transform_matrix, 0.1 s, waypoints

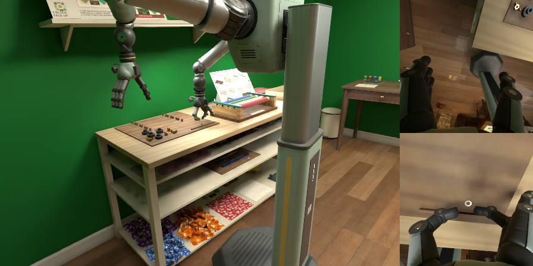R 560 -204 39, 0 2 -100, 3 -100 -2, 26, tips 0 -23 129, 23 101 131, 0 21 131, -23 102 129. L 427 370 293, 0 0 -100, 0 -100 0, 126, tips 0 76 145, 23 -74 147, 0 -74 147, -23 -74 147. Base. Camera -413 975 503, 60 -72 -34, -78 -63 -5
right matrix: 1.000 0.031 0.000 0.560 0.031 -0.999 0.017 -0.204 0.000 -0.017 -1.000 0.039; gripper: 0.026; thumb: 0.000 -0.023 0.129; index: 0.023 0.101 0.131; middle: 0.000 0.021 0.131; ring: -0.023 0.102 0.129
left matrix: 1.000 0.000 -0.003 0.427 0.000 -1.000 0.000 0.370 -0.003 0.000 -1.000 0.293; gripper: 0.126; thumb: 0.000 0.076 0.145; index: 0.023 -0.074 0.147; middle: 0.000 -0.074 0.147; ring: -0.023 -0.074 0.147
base: 0.000 0.000 0.000

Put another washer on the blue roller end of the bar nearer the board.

right matrix: 1.000 0.027 -0.002 0.550 0.027 -1.000 0.011 -0.208 -0.002 -0.011 -1.000 0.026; index: 0.023 0.103 0.129
left matrix: 1.000 0.000 -0.002 0.427 0.000 -1.000 0.001 0.369 -0.002 -0.001 -1.000 0.293
base: 0.000 0.000 -0.001
